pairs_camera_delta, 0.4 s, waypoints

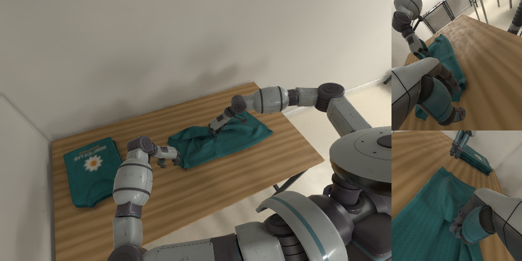R 126 26 1271, -3 59 81, -95 22 -20, 0, tips 18 55 152, 31 60 154, 4 61 154. L -141 180 1089, -4 59 81, -91 31 -27, 36, tips 21 -29 153, 30 -86 154, 6 -86 155. Base. Camera 1080, 3 -59 -81

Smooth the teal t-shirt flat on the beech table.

R: position x=-5 y=+1 z=-1 grip=+1 thumb thumb_x=+3 thumb_y=-17 thumb_z=+1 index index_x=+0 index_y=+16 index_z=+1 middle middle_x=+0 middle_y=+15 middle_z=+0 | L: position x=+0 y=+0 z=+0 grip=+1 thumb thumb_x=+0 thumb_y=+0 thumb_z=+0 index index_x=+0 index_y=+0 index_z=+0 middle middle_x=+0 middle_y=-1 middle_z=+0 | base forward=+0 left=+0 turn_left=+0.0
